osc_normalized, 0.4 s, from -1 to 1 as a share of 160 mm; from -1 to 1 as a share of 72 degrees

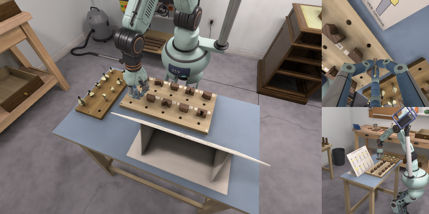R 436 -81 85, 0 -1 -100, 37 -93 1, 8, tips 0 -13 147, 10 6 147, -10 6 147. Base. Camera 845 191 612, -57 -23 -79, -36 93 -1

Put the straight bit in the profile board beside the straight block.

[-0.338, 0.597, -0.004, 0.000, 0.000, 0.000, 1.00, 0.000, 0.000, 0.000, 0.000, 0.000, 0.000, 0.000, 0.000, 0.000, 0.000, 0.000, 0.000]
